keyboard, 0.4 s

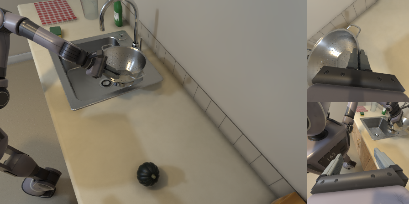R -399 513 161, -19 48 86, 93 -20 32, 94. L -106 623 648, 77 62 14, -19 44 -88, 10. Camera 1691, 7 77 63, 100 -9 0

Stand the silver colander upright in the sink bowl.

L> a37 f9 w67 i1 q17 x9
